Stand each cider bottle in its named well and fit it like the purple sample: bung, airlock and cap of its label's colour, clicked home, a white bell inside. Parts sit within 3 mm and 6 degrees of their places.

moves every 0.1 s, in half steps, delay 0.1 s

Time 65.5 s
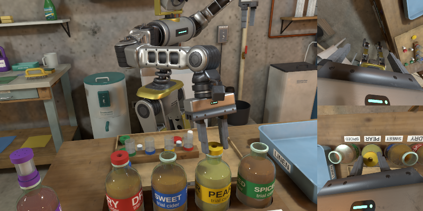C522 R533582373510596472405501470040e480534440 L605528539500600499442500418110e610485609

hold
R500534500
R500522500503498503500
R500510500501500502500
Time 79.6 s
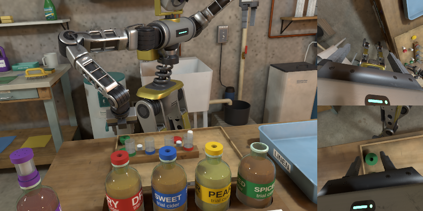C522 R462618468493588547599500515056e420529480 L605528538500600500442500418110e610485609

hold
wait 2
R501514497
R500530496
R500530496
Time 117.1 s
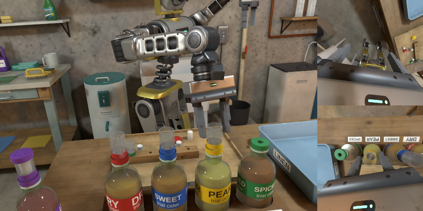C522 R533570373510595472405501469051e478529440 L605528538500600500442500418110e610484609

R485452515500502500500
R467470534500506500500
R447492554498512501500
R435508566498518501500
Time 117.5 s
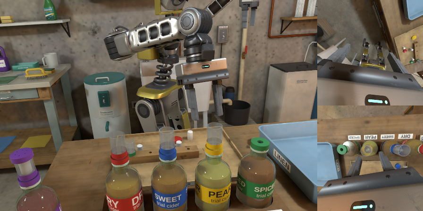C522 R528562379509595471404501473051e473527441 L605528538500600500442500418110e610484609

R430520570497524499500
R429528572497530499500
R429532572498532501500
R429534572498530501500e427510547
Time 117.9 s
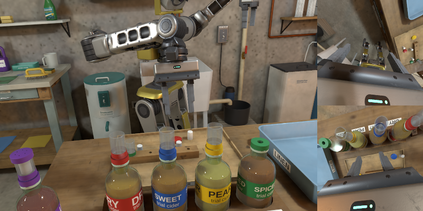C522 R512566394503594467400501492051e452529448 L605528538500600500442500418110e610484609

R428538571498530501500e429510548
R430542570500530500500e436510554 Le500500500
R432542569498530501500e442506556
R432546569498530501500e446506561
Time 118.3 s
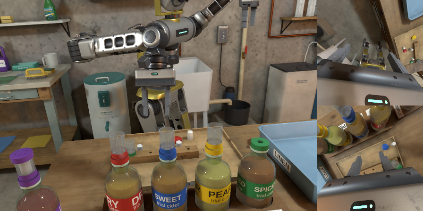C522 R496574410495593465401501515051e437531459 L605528538500600500442500418110e610485609

R434548568498532501500
R437550565498532501500
R438556562499528503500
R444562557499524503500
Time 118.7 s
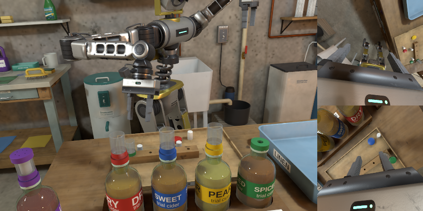C522 R482585424486593465407501538051e425531473 L605528538500600500442500418110e610485609

R452566549498518501500e477498543
R467562534500510500500
R482552519500506500500
R492536508
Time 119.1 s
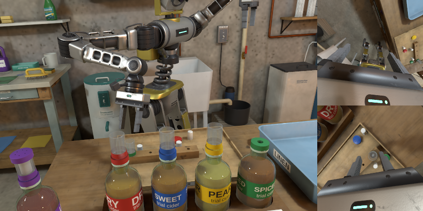C522 R472599433482592466412500548051e420530482 L605528538500600500442500418110e610485609

R498524501
R500514500
hold
hold
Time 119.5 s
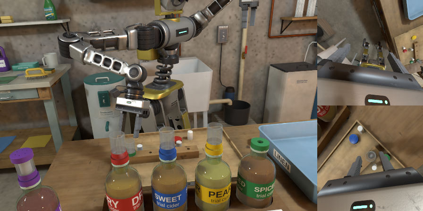C522 R472604434481592466413500549051e420530481 L605528538500600500442500418110e610485609

hold
R499526498
R499552498
R499556498e511508475
R500546500e510508478
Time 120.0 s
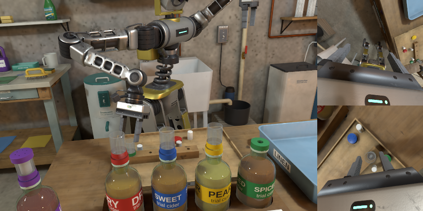C522 R472609434481592466413500549051e422530478 L605528538500600500442500418110e610485609

R500528500e506504484
R500514500e503500492
Re501502497
hold
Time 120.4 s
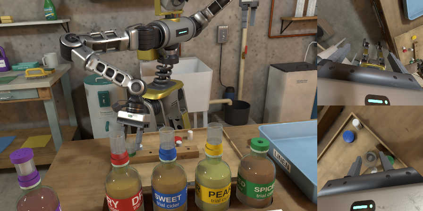C522 R472616434481592466413500549051e423531475 L605528538500600500442500418110e610485609

R500498500500500500469
hold
R500500500
hold
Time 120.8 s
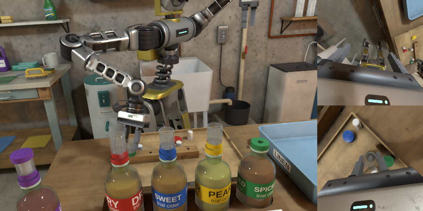C522 R472616434481592466413500549035e423531475 L605528538500600500442500418110e610485609

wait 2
R500478500
R502454499
R510440493500498500500
R523432483500496500500
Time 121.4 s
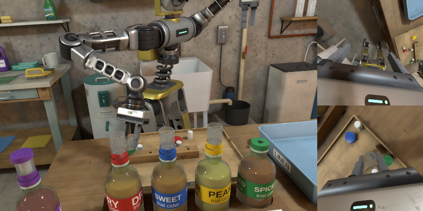C522 R472611433481592466413500549035e422530477 L605528538500600500442500418110e610485609

R547432468500492500500e515510474
R568438455500484500500e530514450
R577444447501476502500e539510439
R581448445500470500500
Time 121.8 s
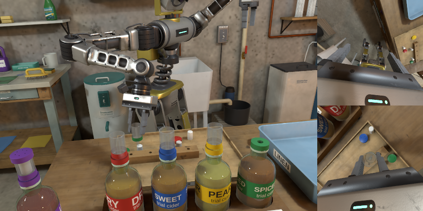C522 R482597427484592465409500542035e425532473 L605528538500600500442500418110e610485609

R583452444500468500500
R584454443500468500500
R586456443499466498500
R586458443499466498500
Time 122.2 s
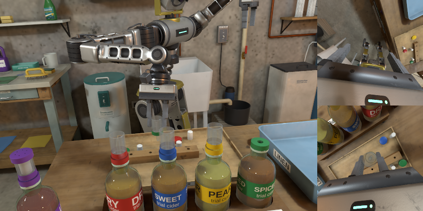C522 R500586415492592462402499520035e437532459 L605528538500600500442500418110e610485609

R585458445498468501500
R587460444498468501500
R586460443499466498500
R586462443499466498500
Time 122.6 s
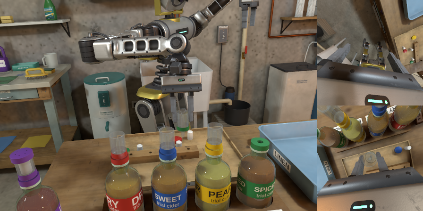C522 R520577403502592461400499494035e451530449 L605528538500600500442500418110e610485609

R587464444499466498500e579484470
R589464444498468501500e583478475
R588464442498470501500
R586466443497472499500
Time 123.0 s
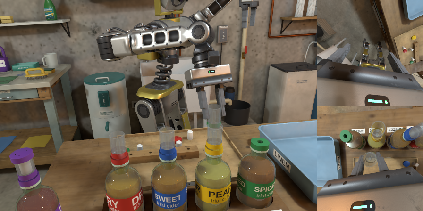C522 R539568390512592464405500469035e469527442 L605528538500600500442500418110e610485609

R578474448497478499500
R567480453500486500500
R551490462
R537500475497498499500
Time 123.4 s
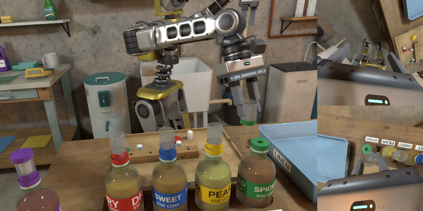C522 R557562379518592466412500453035e490524440 L605528538500600500442500418110e610485609

R518508486
R504512494
R499510498
hold
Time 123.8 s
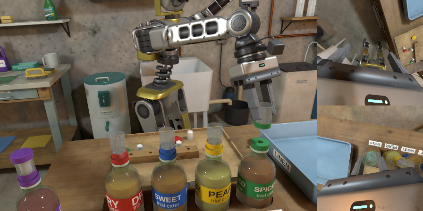C522 R562563376519592466412500452035e498524441 L605528538500600500442500418110e610485609

R498502501
hold
hold
hold
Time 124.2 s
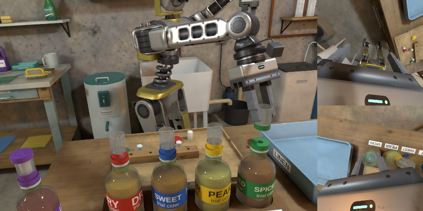C522 R562564376519592465412500453035e497524441 L605528538500600500442500418110e610485609

R500508500
R499516503
R499520503
R498520501
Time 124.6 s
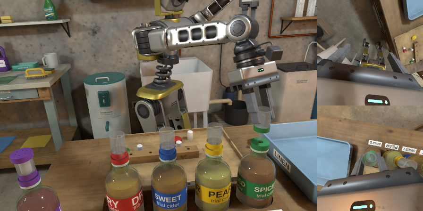C522 R562566376519592465412500452035e497525441 L605528538500600500442500418110e610485609

R500522500
R500526500
R498530501
R498530501503500501500
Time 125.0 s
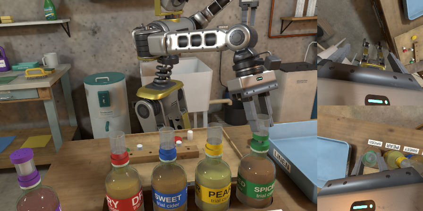C522 R562572376519592465412500453035e496527441 L605528538500600500442500418110e610485609

R500528500
R500534500506500504500
R500546500
R500556500509500505500
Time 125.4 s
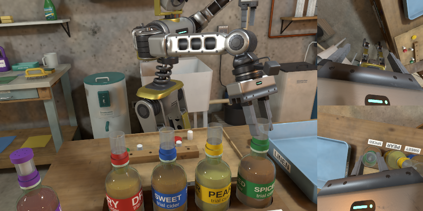C522 R562573376519592465412500453035e497528441 L605528539500600500442500418110e610485609

R498556501
R498558501
hold
hold
R500542500506500504500
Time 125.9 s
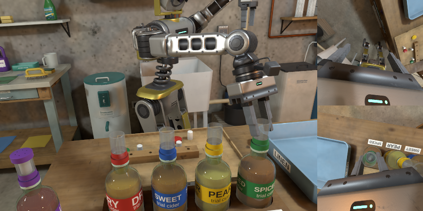C522 R562573376519592465412500453035e497528441 L605528539500600499442500418110e610485609

R500528500503500503500
R500514500503500501500
R500502500500500500516
R500498500
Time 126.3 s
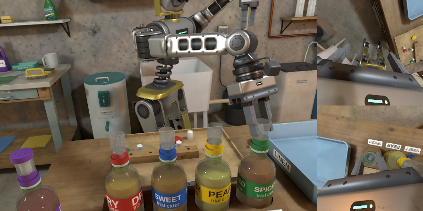C522 R562573376519592465412500453035e496528441 L605528538500600500442500418110e610485609

hold
hold
R500494500
R500478500
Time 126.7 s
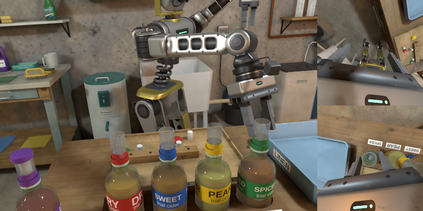C522 R562573376519592465412500453051e496528440 L605528538500600500442500418110e610485609

R498456501500500500487
R486434504
R469426509
R444442518503502501500
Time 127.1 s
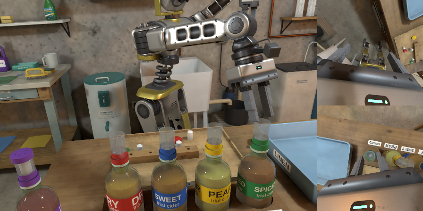C522 R560562376519592465412500453038e495524441 L605528538500600500442500418110e610485609

R423470525
R402502530503502501500
R386528534503502501500
R383548536505502502500
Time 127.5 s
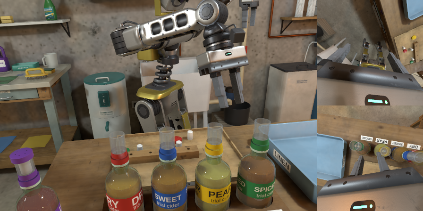C522 R541557382517592466411500454038e478524441 L605528538500600500442500418110e610485609

R387560536505504502500
R392568536505504502500
R393572536505502502500
R393574534505502502500
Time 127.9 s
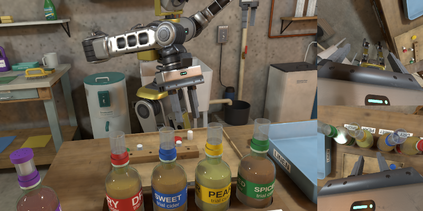C522 R516571390515594468410500456038e453530448 L605528538500600500442500418110e610485609

R394576533503504503500
R399578533503504503500e431510561 Le502500499
R401578532e440510561
R402580530504502500500e448506560
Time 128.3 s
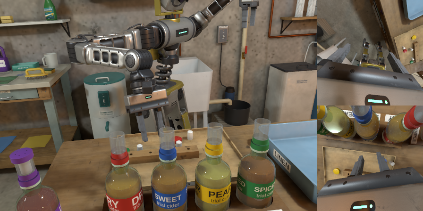C522 R493588397513595470409500459038e435532461 L605528538500600500442500418110e610485609

R400582531505502502500e458500553
R408578529503502503500e466500548
R418574527e473502542
R437562521e482504530
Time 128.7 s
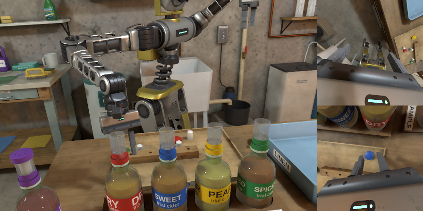C522 R472605403512595473408500460038e425533473 L605528538500600500442500418110e610485609

R454548514
R475536507
R489526505
R498514501
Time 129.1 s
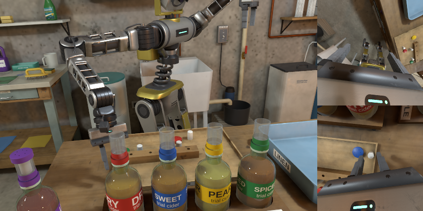C522 R463615406512595473408500460038e422533477 L605528538500600500442500418110e610485609

R499506498
R500502500
hold
hold
hold
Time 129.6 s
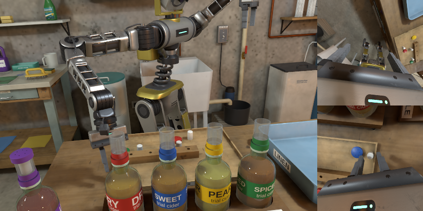C522 R463617406512595473408500460038e423533476 L605528538500600500442500418110e610485609

R502514499502502499500
R504528498
R505526496500500500500
R501520497
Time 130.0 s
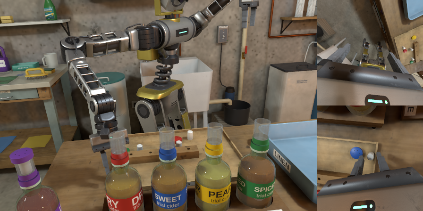C522 R464620406512596473408500461038e424534475 L605528538500600500442500418110e610485609

R500512500
hold
R500502500
R500502500500500500478
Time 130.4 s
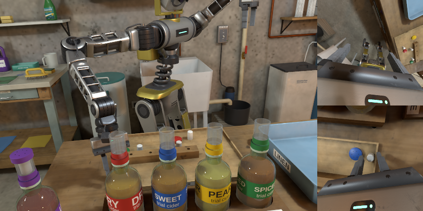C522 R464623405512596473408500460038e425534473 L605528538500600500442500418110e610485609

hold
hold
hold
hold
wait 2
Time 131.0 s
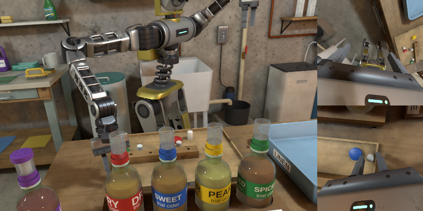C522 R464623405512596473408500460021e425534473 L605528538500600500442500418110e610485609

hold
R500500500500500500493
hold
R500500500500500500504
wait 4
R500478500
R500452500e487500521
R501426502e483498527
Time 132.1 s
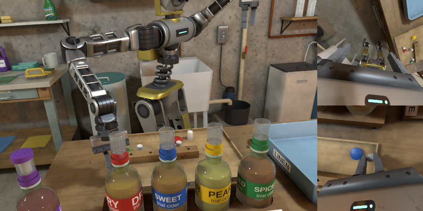C522 R464619405511596473408500460021e424533474 L605528538500600500442500418110e610485609

R500408500e482492530
R501400497500506500500e486490523
R502396490500512500500e492490512
R505396482500518500500e502494495
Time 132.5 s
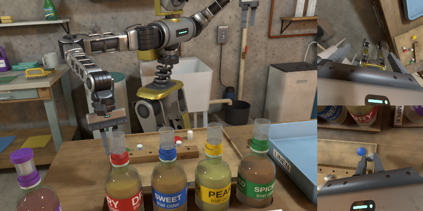C522 R464599405511595472407500463021e421532480 L605528538500600500442500418110e610485609

R507396475500522500500
R511400465500524500500
R513406455500524500500
R519412444500524500500
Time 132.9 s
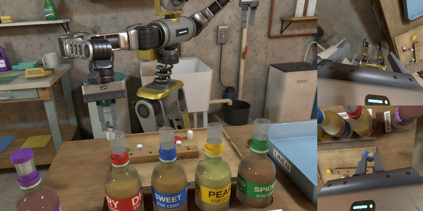C522 R466576399506595471402500479021e423530476 L605528538500600500442500418110e610485609

R521420434501526502500
R524428424501526502500
R526438419498524501500
R525454423498518501500
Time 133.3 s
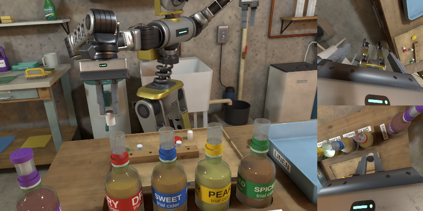C522 R471558383501596471400500499021e435528461 L605528538500600500442500418110e610485609

R524468430498512501500
R519486444498508501500
R513500459
R506508478
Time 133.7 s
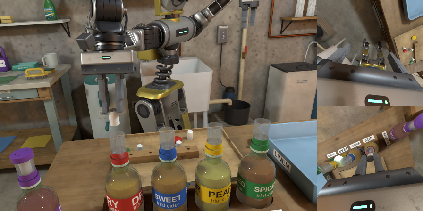C522 R476553370498596472400500507021e452528449 L605528538500600500442500418110e610485609

R501512493
R497510499
hold
R500502500
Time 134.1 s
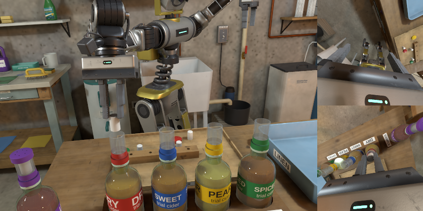C522 R476555368498596471400500507021e454529447 L605528538500600500442500418110e610485609

hold
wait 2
R500510500
R500522500
R500534500
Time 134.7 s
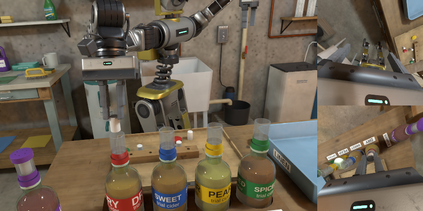C522 R476556368498596471400500507021e454529448 L605528538500600500442500418110e610485609

R500538500
R500530500
R500518500
R500508500
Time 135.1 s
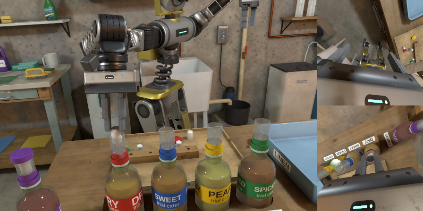C522 R476563368498596471400500507021e451530449 L605528538500600500442500418110e610485609

R500504500
hold
R500500500
hold
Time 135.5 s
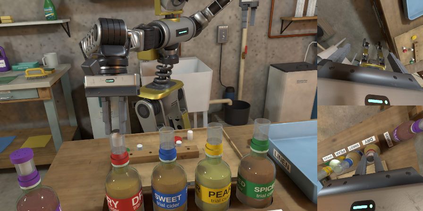C522 R476565368498596471400500507021e451530449 L605528538500600500442500418110e610485609

hold
R500500500500500500516
hold
hold
hold
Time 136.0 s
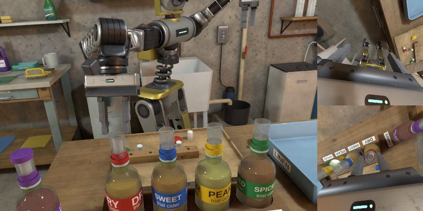C522 R476565368498596471400500507037e451530449 L605528538500600500442500418110e610485609

R502492505
R506478513
R515478530
R531498556
R543522579500498500500
